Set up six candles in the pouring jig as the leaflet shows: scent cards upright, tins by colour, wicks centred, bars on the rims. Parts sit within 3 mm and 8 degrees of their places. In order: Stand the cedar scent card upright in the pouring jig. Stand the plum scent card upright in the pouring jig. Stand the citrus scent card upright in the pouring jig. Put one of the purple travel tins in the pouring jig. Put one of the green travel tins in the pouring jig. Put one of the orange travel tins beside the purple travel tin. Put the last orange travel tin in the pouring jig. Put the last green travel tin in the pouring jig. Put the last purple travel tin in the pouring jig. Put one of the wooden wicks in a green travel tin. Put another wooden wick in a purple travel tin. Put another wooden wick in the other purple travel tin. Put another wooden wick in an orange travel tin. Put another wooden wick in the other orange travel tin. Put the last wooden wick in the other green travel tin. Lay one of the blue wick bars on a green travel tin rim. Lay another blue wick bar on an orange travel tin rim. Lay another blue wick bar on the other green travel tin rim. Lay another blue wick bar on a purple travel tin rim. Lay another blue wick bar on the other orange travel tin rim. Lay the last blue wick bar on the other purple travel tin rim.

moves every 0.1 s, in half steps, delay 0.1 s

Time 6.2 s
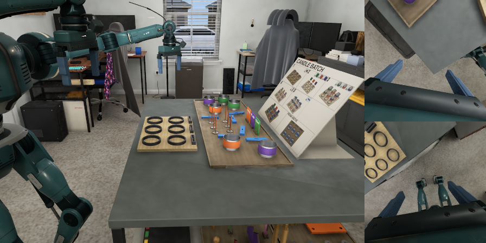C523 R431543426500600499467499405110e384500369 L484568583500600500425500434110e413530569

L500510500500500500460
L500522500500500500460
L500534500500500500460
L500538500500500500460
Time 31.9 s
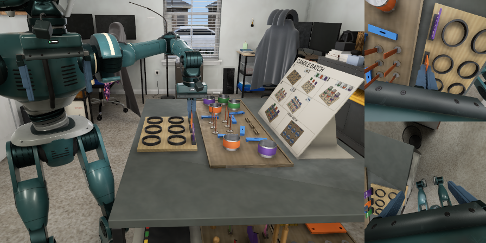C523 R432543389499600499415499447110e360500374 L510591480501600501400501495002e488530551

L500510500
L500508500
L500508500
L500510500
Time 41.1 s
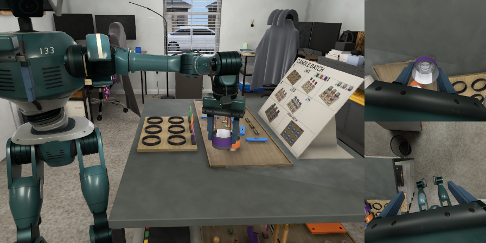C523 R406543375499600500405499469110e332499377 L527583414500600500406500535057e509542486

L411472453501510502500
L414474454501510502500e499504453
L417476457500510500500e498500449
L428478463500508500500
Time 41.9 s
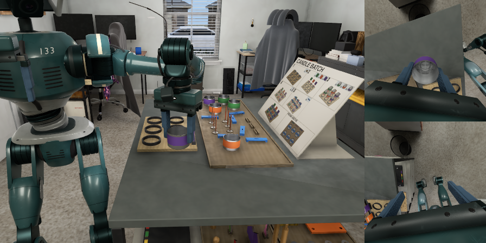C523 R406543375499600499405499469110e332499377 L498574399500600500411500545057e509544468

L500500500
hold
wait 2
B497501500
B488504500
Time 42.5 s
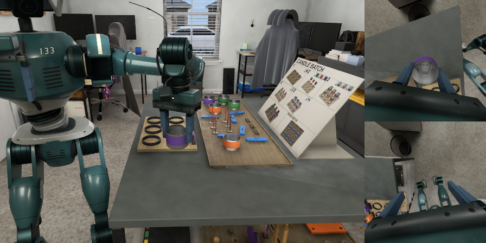C523 R406543375499600500405499469110e332499377 L498574398500600500411500545057e508544468

B475507500
B461511499
B451513499
B443516499
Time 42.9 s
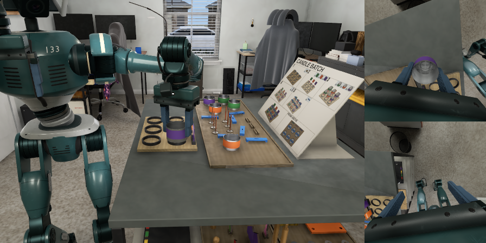C523 R406543384499600500405499469110e332500387 L497574408500600501411500545057e508544477

B440517499
B440517498
B443516498
B449514499
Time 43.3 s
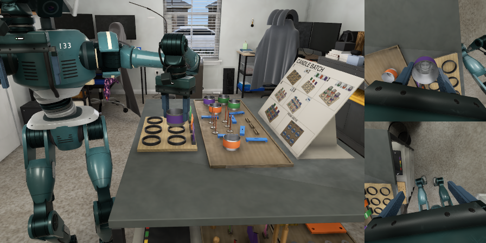C523 R404543414499600499405499470110e330499413 L496574437500600500411500546057e507544503

B457512499
B469508499
B482505499
hold
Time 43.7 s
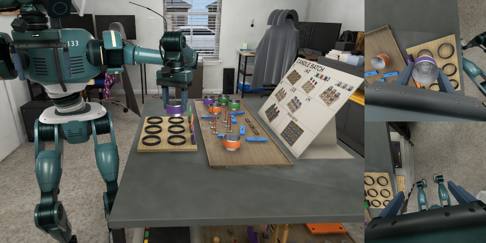C523 R403543431499600499405499470110e329499433 L495574454500600500411500546057e506544522

hold
hold
hold
hold
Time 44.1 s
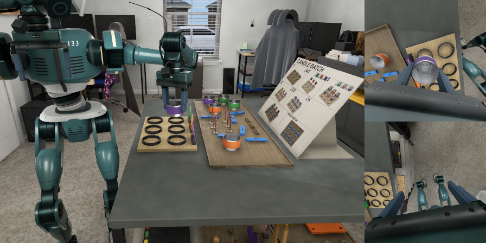C523 R403543431499600500405499470110e329499434 L495574454500600500411500546057e506544523

hold
hold
L500512500
L501526502
L500546504
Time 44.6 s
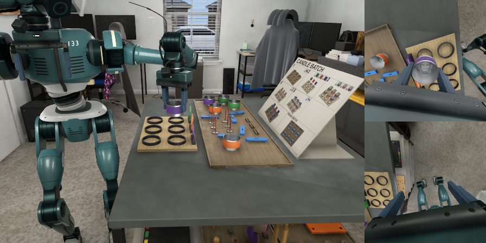C523 R403543431499600500405499470110e329499434 L495574454500600500411500546057e506544524

L500560504
L500566504500502500500
L501564504
L501552504
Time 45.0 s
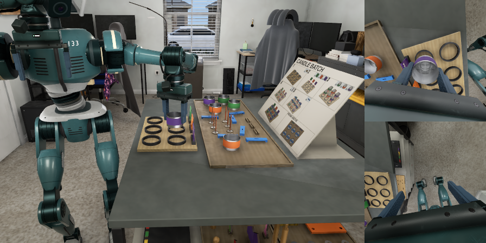C523 R403543431499600500405499470110e329499435 L495585455500600501411500546057e506547527

L501534502
L500518500
hold
hold
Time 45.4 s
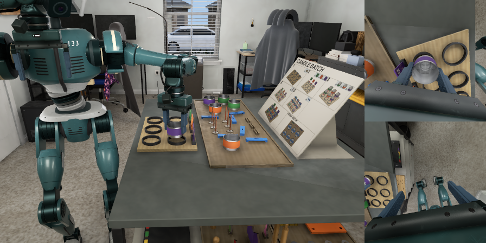C523 R403543431499600499405499470110e329499435 L495595456500600501411500547057e506549528

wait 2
L501500502
L505502502501500502500
L507504502
L505508502501500502500
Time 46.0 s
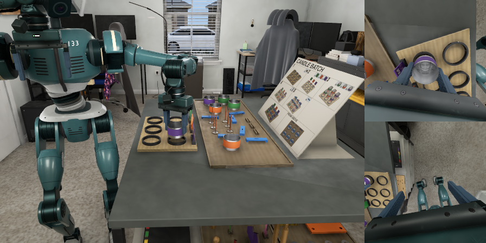C523 R403543431499600499405499470110e329499435 L496595456500600501411499547057e506549529

L503510501
L500510500
L500510500
L500512500
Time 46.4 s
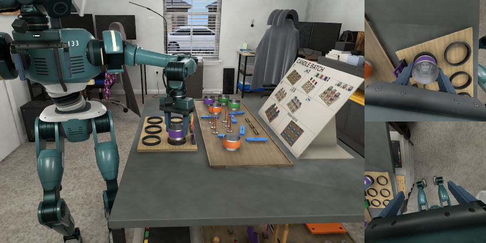C523 R403543431499600499405499470110e329499435 L496597456499600501411499547057e506549529

L500512500
L500510500
L500510500
L498510501
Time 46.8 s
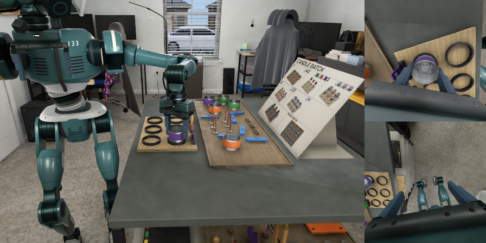C523 R403543431499600499405499470110e329499435 L496599456499600501411499547057e506550529

L498510501
hold
L500502500
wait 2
L500502500500500500510
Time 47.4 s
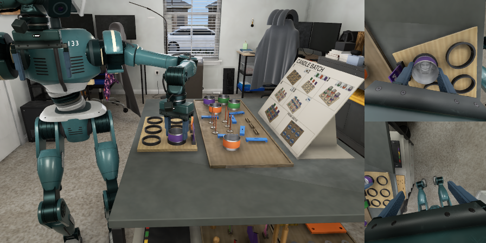C523 R403543431499600499405499470110e329499435 L496601456499600501411499546057e506550529

L500502500500500500508
hold
hold
L500496500
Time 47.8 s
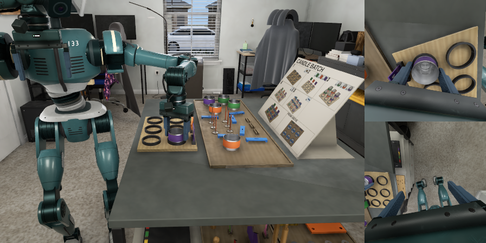C523 R403543431499600500405499470110e329499435 L496601456499600501411499546065e506550529

L500482500
L502464499
L503442503
L513432517500500500509
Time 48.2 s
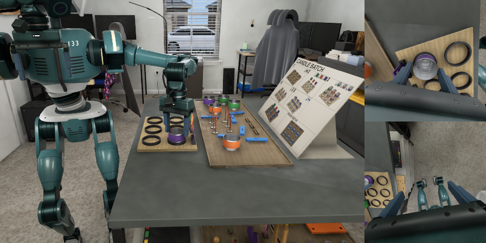C523 R403543431499600499405499470110e329499435 L496596456499600501411499547065e506549529

L532440544
L552460568
L563480585
L566496588
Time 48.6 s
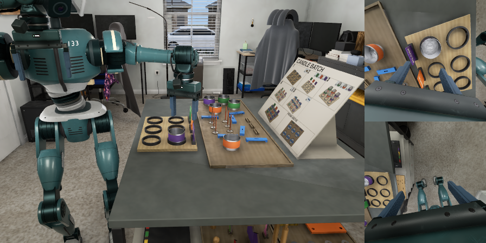C523 R403543431499600500405499470110e329499434 L504585467499600500412499547074e507544537

L569500589
L567500590
L567500590
L567500592
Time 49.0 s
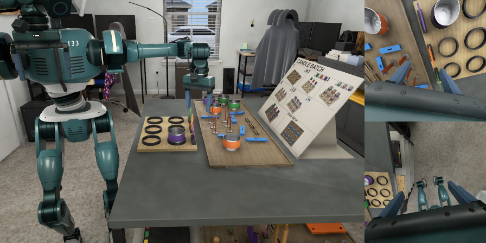C523 R403543431499600500405499470110e329499434 L518584486500600500412499547074e505536556

L567502590e474470561
L566502588e475480552
L567500590e475480546
L567500590
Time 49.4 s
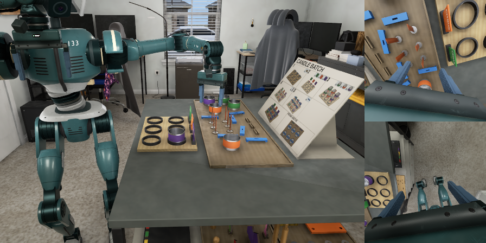C523 R403543431499600500405499470110e329499434 L533584505500600500412500547074e499529570

L566500588
L567502590
L567500590
L567500590
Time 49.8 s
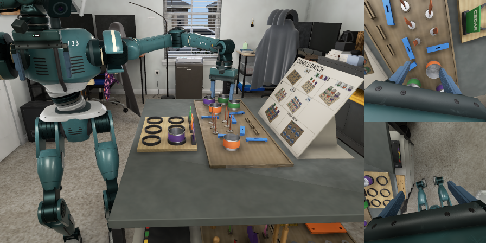C523 R403543431499600500405499470110e329499434 L547584524500600500412500547074e495526577

L567500590
L565506586e505510496
L556520573
L540536555
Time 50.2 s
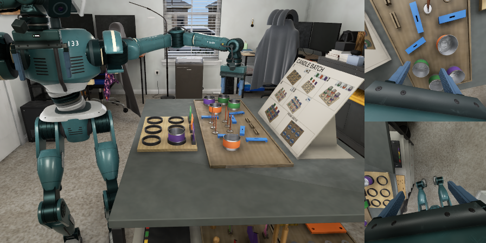C523 R403543431499600499405499470110e329500434 L561585543500600500412500547074e494525578

L522540530
L508534510
hold
L500504500
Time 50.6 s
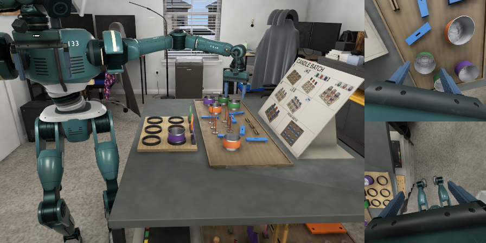C523 R403543431499600499405499470110e329500435 L565592548500600500412500547074e496528576

hold
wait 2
L502512499
L501524497500498500500
L501534497
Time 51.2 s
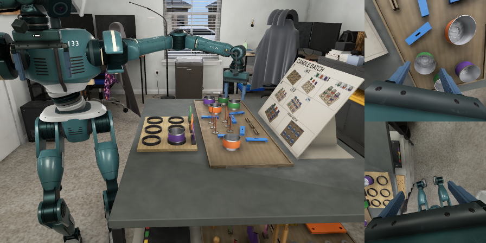C523 R403543431499600499405499470110e329500435 L565593548500600500412500547074e496528576

L499538498
L500532500
L500520500
L500510500
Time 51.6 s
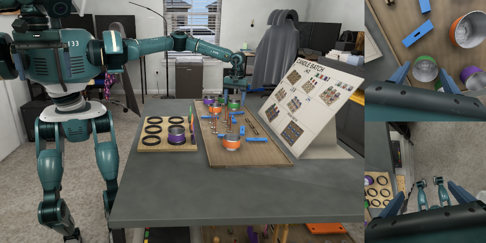C523 R403543431499600499405499470110e329500435 L565601548500600500411500546074e497529574

hold
hold
L500500500501500502473
hold
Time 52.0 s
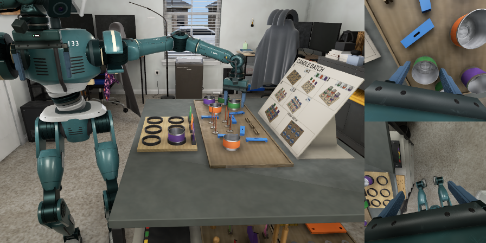C523 R403543431499600499405499470110e329500435 L565602548500600500411500546074e497529574

L500500500500500500500
hold
hold
hold
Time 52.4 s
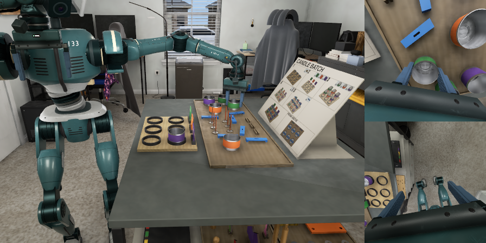C523 R403543431499600499405499470110e329500435 L565602548500600500411500546057e497529574

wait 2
L500484500
L500466500
L500444500
L496426495
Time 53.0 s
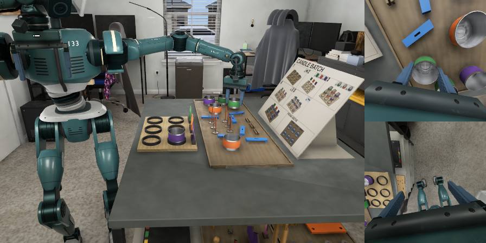C523 R403543431499600499405499470110e329500435 L565598548500600500411500546056e497529574

L475420484e483486524
L449430468
L426456453
L410484445
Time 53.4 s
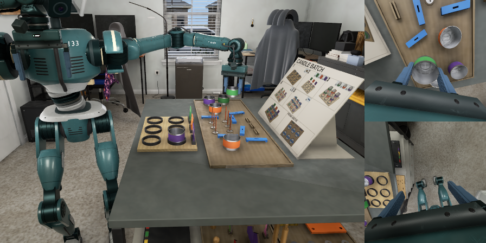C523 R403543431499600499405499470110e329499435 L560583545500600500411500546056e493525579

L404498440
L404500439e481496522
L403502437
L403502437
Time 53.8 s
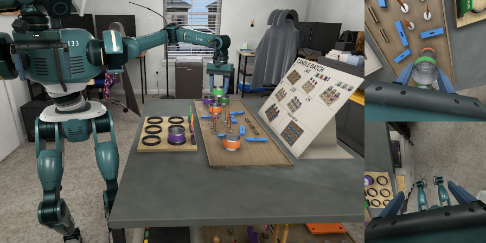C523 R403543431499600500405499470110e329500435 L540580532501600501411500546056e488522585

L401502437
L401500437496500501500
L404500439
L401502437
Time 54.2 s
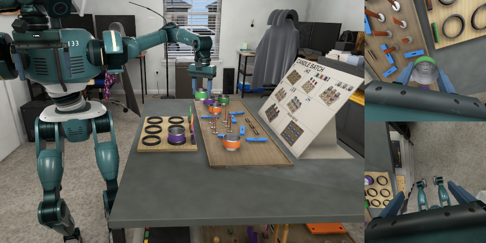C523 R403543431499600500405499470110e329500435 L520581519501600501411500546056e487520586

L404508439e527516470
L409520443e532522466
L435544459
L461566476
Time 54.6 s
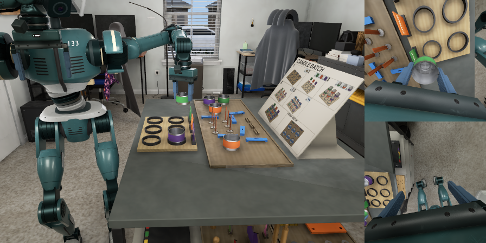C523 R403543431499600499405499470110e329499435 L500583507500600500411500546056e492523581

L486562491
L495546498500502500500
L500522500
hold
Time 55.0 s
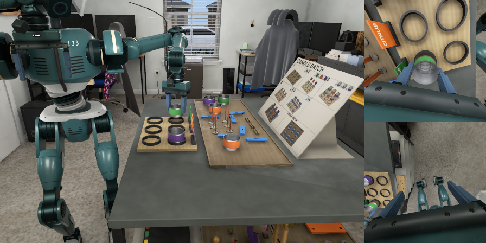C523 R403543431499600499405499470110e329499434 L495595504500600500411500546056e495524577

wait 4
L500500500
L499502498
L499506496501500502500
L499508496
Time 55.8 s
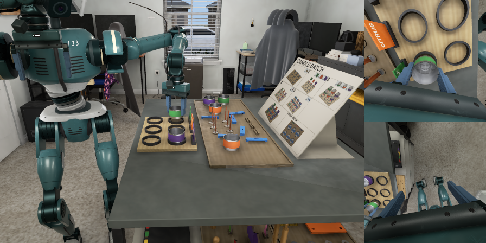C523 R403543431499600499405499470110e329499434 L495596503500600500412500547056e495524576

L499510498
L500510500
L500510500
L500510500
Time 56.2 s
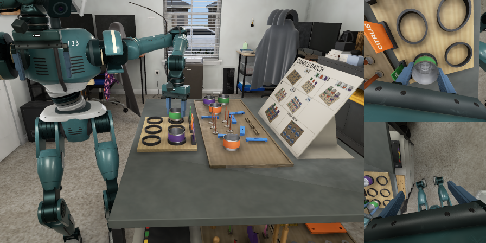C523 R403543431499600499405499470110e329499434 L495598503499600501412499547056e496525575

L501510502
L501510502
L500508500
hold
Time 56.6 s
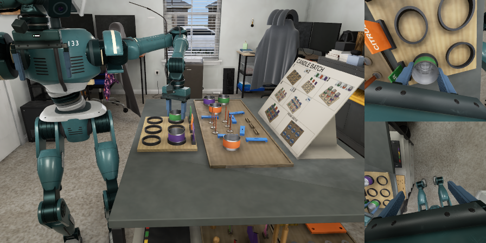C523 R403543431499600499405499470110e329499434 L495600503499600501412499547056e496525575

L500502500
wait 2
L500502500500500500510
L500502500500500500509
hold
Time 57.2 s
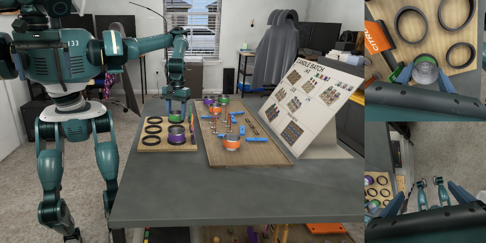C523 R403543431499600499405499470110e329499434 L495600503500600501411499547062e496525574

hold
L500492500
L500478500
L503460501
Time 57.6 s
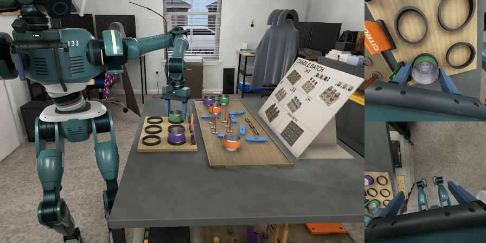C523 R403543431499600500405499470110e329499434 L495599503499600501412499547065e496525575

L506440504
L525436516500500500509
L555446537e473490536
L578466552e469488537
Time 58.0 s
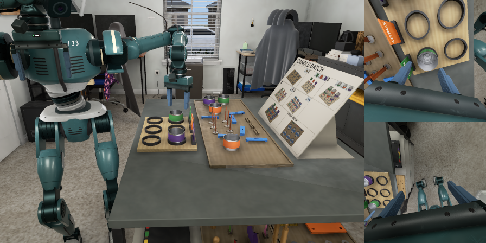C523 R403543431499600500405499470110e329499434 L498587505500600501412500547072e494523578

L589486558e472488532
L590498562e478494526
L593500563
L593500563
